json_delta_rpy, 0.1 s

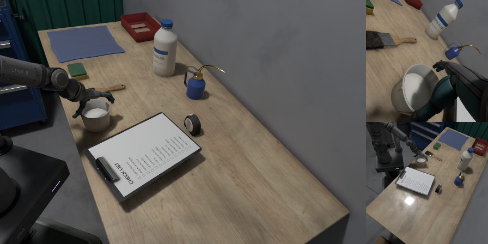R 179 370 69, 0 0 -100, 51 86 0, 81, tips 13 -31 89, 18 110 90, 4 111 91. Camera 608 -216 717, -12 70 -70, 96 27 11

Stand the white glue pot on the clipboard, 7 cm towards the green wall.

{"arm": {"position": {"x": 0.0, "y": 0.6, "z": 0.5}}}
